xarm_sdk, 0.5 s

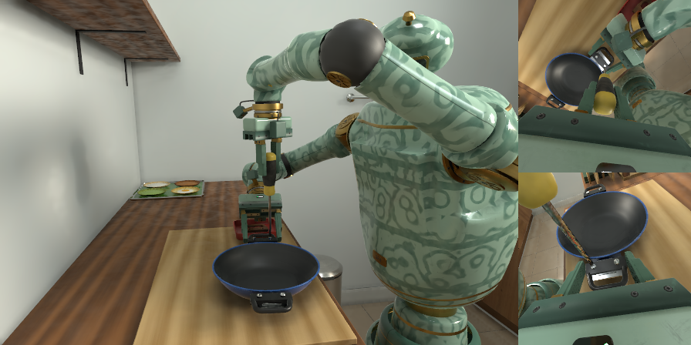R 441 -67 71, 14 81 -57, 98 -18 -1, 71. L 425 -60 239, -2 -1 -100, -90 -43 2, 29. Base. Camera 621 698 384, -22 -96 -19, -97 22 -1
right.set_servo_cartesian([441.2, -66.7, 71.2, -179.2, -55.4, 79.2])
right.set_gripper_position(550)
left.set_servo_cartesian([425.3, -59.7, 239.0, 179.0, -0.2, -64.4])
left.set_gripper_position(226)
base.move(0.0, 0.0, 0.0)

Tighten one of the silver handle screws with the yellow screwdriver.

right.set_servo_cartesian([441.3, -66.7, 70.7, -179.2, -55.3, 79.2])
right.set_gripper_position(473)
left.set_servo_cartesian([425.5, -59.0, 237.8, 179.3, 0.9, 1.3])
left.set_gripper_position(149)
